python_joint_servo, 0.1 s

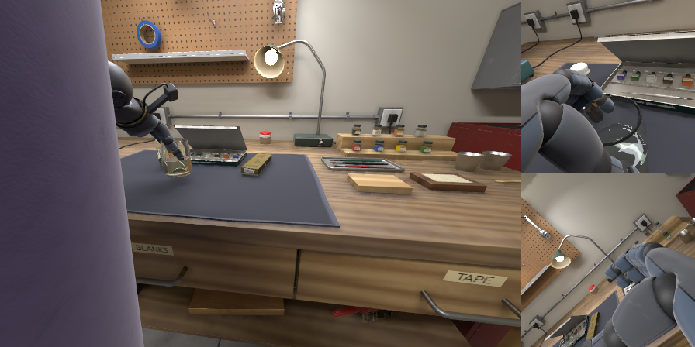R joints 48 38 -13 123 -86 57 -107, 450 -116 330, -28 96 -8, 96 28 -3, 83, tips 17 -11 104, 26 92 107, 7 92 107. L joints -25 38 47 142 16 -95 90, 322 556 89, 48 7 -87, -4 -99 -10, 62, tips 17 -2 106, 26 -79 107, 7 -79 107. Torso joints 300. Head 52 21. Camera 219 73 198, 58 73 -37, 78 -62 0
right.servo_j([0.829, 0.657, -0.226, 2.150, -1.508, 0.998, -1.864])
right.gripper.move(0.083)
right.move_thumb(0.017, -0.011, 0.104)
right.move_index(0.026, 0.092, 0.107)
right.move_middle(0.007, 0.092, 0.107)
left.servo_j([-0.439, 0.670, 0.813, 2.484, 0.286, -1.653, 1.577])
left.gripper.move(0.062)
left.move_thumb(0.017, -0.002, 0.106)
left.move_index(0.026, -0.079, 0.107)
left.move_middle(0.007, -0.079, 0.107)
torso.move(0.300)
head.move(0.900, 0.373)

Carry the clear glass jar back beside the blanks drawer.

left.servo_j([-0.442, 0.667, 0.815, 2.485, 0.286, -1.650, 1.575])
left.gripper.move(0.047)
left.move_thumb(0.019, -0.020, 0.106)
left.move_index(0.026, -0.066, 0.106)
left.move_middle(0.007, -0.072, 0.107)
head.move(0.902, 0.373)
